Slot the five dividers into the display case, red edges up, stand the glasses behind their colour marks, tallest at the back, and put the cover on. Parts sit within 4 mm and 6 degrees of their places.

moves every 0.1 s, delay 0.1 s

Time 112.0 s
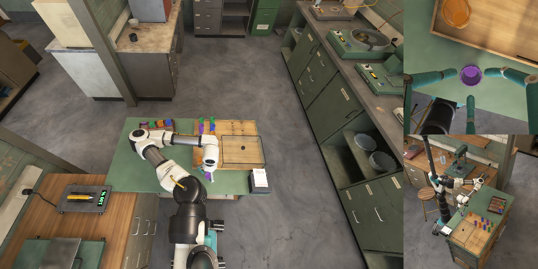C559 R512751330500600500597500476056t500466699i529517699m470517699e425676347 E412558

hold
hold
hold
R501500499
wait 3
R501507499
R501514499
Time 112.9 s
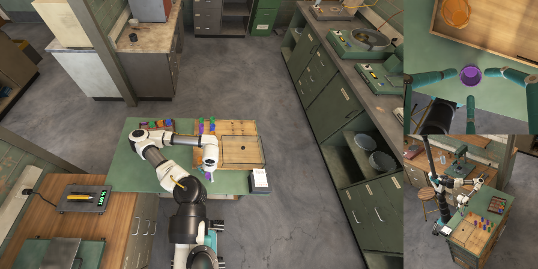C559 R512751330500600500597500476056t500466699i529517699m470517699e424676347 E412558

R500519499
R500518499t500502500i498499500m502499500
R501513499t500504500i496498500m504498500
R501508499
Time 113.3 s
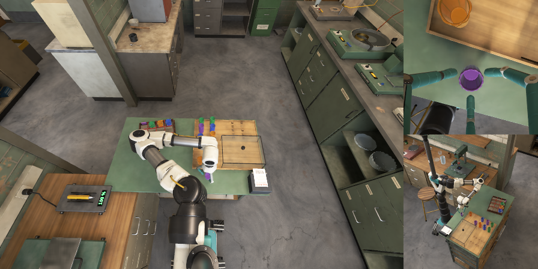C559 R511756330500600500597500476055t500466699i529517699m471517699e424677347 E412558

Rt500504500i496498500m504498500
Rt500504500i496498500m504498500
Ri497498500m504498500
Rt500504500i496497500m504498500
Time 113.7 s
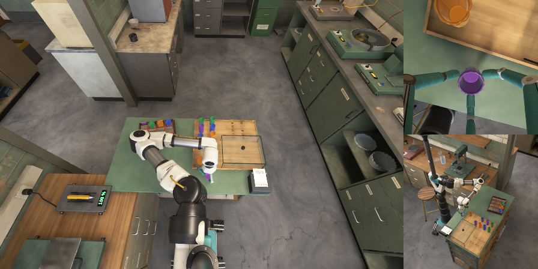C559 R511759331500600500597500476044t500472699i524515699m475514699e424677347 E412558

Ri501500500m499500500
Ri495497499m505497499
Rt500509498i487493496m514492496
Rt500515496i479488493m522488493
R501493499t500516495i479488493m521488493
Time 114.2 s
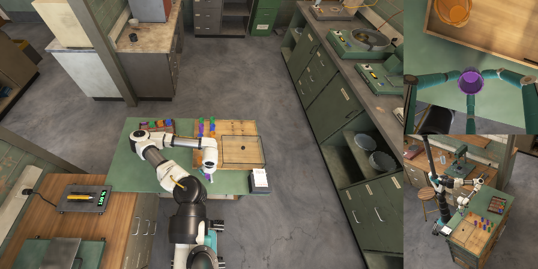C559 R511759331500600500597500476040t500474699i523513699m477513699e424677347 E412558

R501483499
R498468501e494493496
R491455506t500514496e485488488
R480450515m520487493e473483475
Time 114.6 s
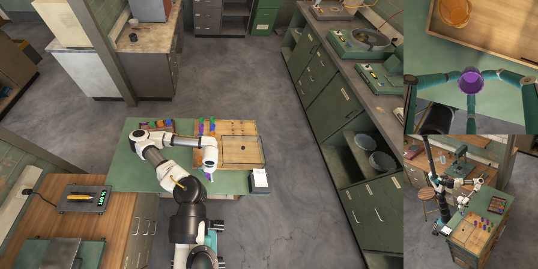C559 R511755331500600500597500476038t500475699i522514699m478513699e424676347 E412558

R466453525e462479459
R456462534e456478447
R449472540e456481440
R445481543
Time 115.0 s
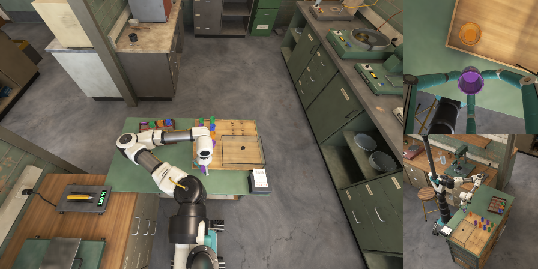C559 R502740338500600500597500476038t500475699i522513699m478513699e413671336 E412558

R443487544
R443492545
R442495545
R443497545
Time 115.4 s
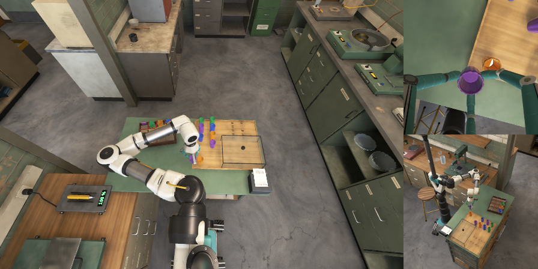C559 R485735352501600499597499476038t500475699i522513699m478513699e402665317 E412558

R443498545
R442498545
R442499545
R442499545
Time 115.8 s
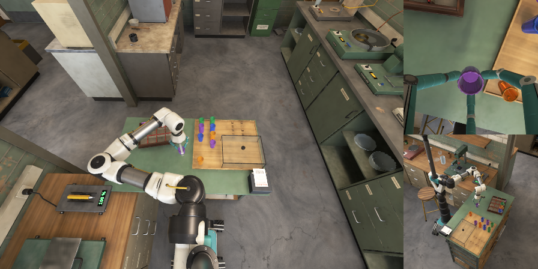C559 R466735368501600499597499476038t500475699i522513699m478513699e399663308 E412558

R443499545
R443498545
R443498545
R442498545
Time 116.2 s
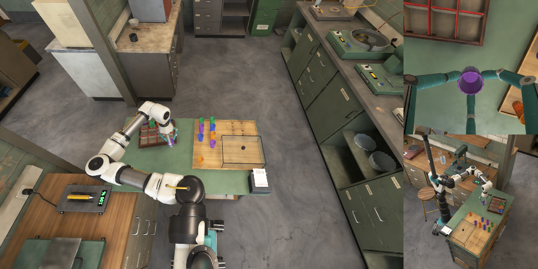C559 R447735383501600499597499476038t500475699i522513699m478513699e399662307 E412558

R443498545
R443498545
R443498545
R443498544
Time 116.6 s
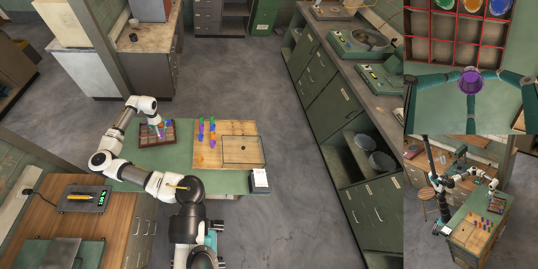C559 R428735398501600499597499476038t500475699i522513699m478513699e401662312 E412558

R443499544
R443501544
R443504545
R446509543
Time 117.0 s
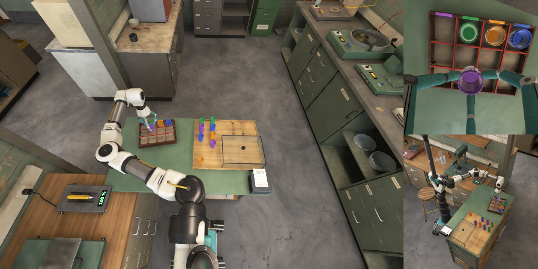C559 R409735413501600499597499476038t500475699i522513699m478513699e405661323 E412558

R450516540
R461522531
R474526520i481487493m519487493
R487522509
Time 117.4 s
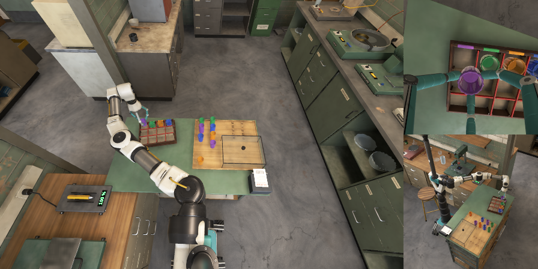C559 R392740426502600499597498476038t500475699i522513699m478513699e416663339 E412558

R495513502
hold
R501500497501500501500
hold
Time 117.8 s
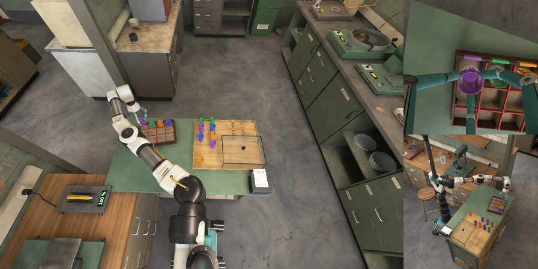C559 R388746429501600499597499476038t500475699i522513699m478513699e420665344 E412558

hold
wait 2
R503497497
hold
R503497496
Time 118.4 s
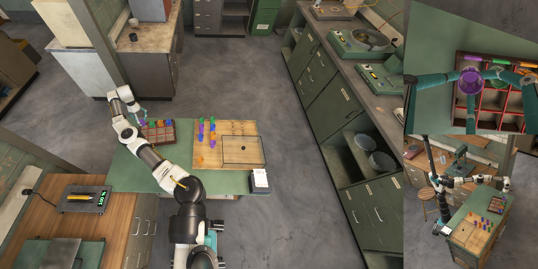C559 R388746429500600500597500476038t500475699i522513699m478513699e420666343 E412558

R503497497
hold
hold
R503505497t500511497i485490495m515489494
R503512496t500509498i488492497m513491496
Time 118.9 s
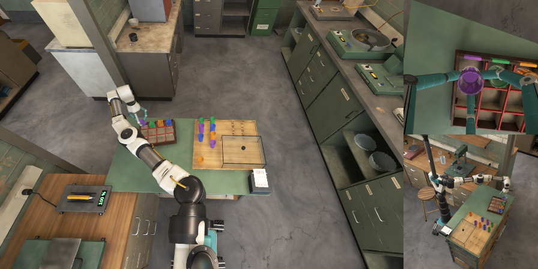C559 R388746429500600500597500476038t500475699i522513699m478513699e420666343 E412558

R503520496t500508498i490493497m510492496
R502522496t500507499i491494498m509493497
R503521497t500506499i492495498m507494498
R503518497t500506499i493495498m507495498
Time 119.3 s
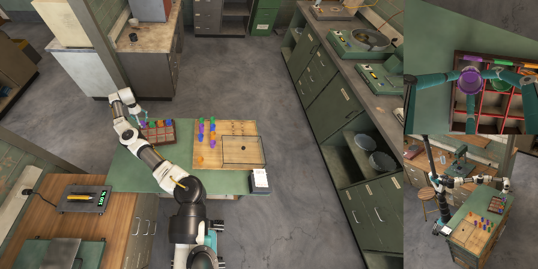C559 R389751429500600500597500476039t500474699i523513699m478512699e420669343 E412558

R503512497t500506499i494496498
R502507497m506496498
Rt500505499i495496499
hold
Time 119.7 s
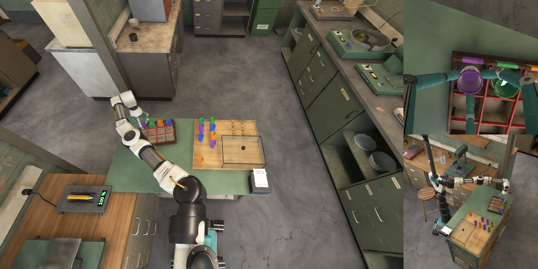C559 R389757428500600500597500476040t500473699i523513699m477512699e421671344 E412558

hold
R502498497t500504499i496497499m504497499
R502497497t500501500i499499500m501499500
R502496497t500499500i501500500m499500500
R502495497t500499500i501501500m499500500
R503489497t500498500i502501500m498501500
